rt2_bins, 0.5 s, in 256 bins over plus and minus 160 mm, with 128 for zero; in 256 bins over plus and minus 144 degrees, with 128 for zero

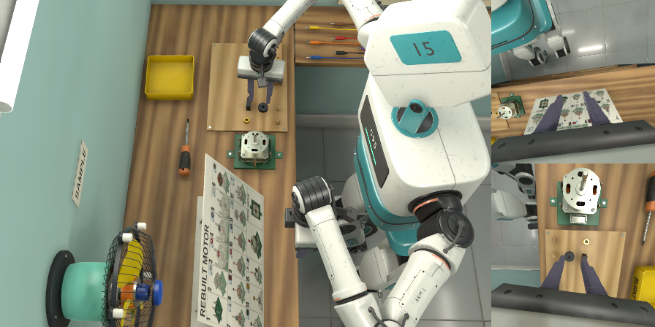R 346 -368 72, 1 0 -100, 96 -28 1, 40. L 339 177 283, 0 0 -100, 16 99 0, 51. Base. Camera 526 628 1578, -6 -46 -89, -99 14 -1

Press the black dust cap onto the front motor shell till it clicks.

0 119 124 108 128 128 133 175 128 128 128 128 128 128 154 128 128 128
